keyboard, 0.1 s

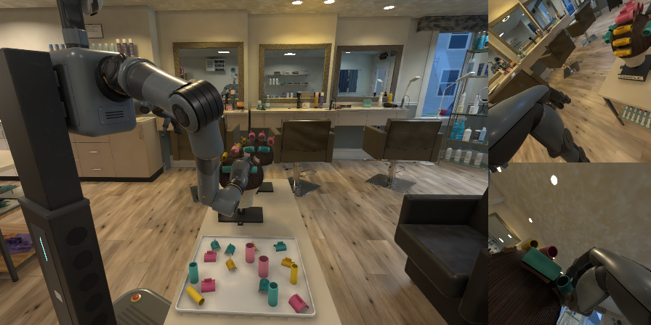R 7 306 883, 40 28 87, 4 -96 29, 17, tips 16 28 123, 25 63 125, 6 61 125, -14 43 56. L -393 235 1264, 0 100 0, -51 0 -86, 96, tips 17 13 122, 29 -106 123, 6 -107 125, -18 -107 121. Base. Camera 568, 0 30 95, 100 1 0

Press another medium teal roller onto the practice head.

R> a1 f1 w2 x15 B 0 0 -0.1
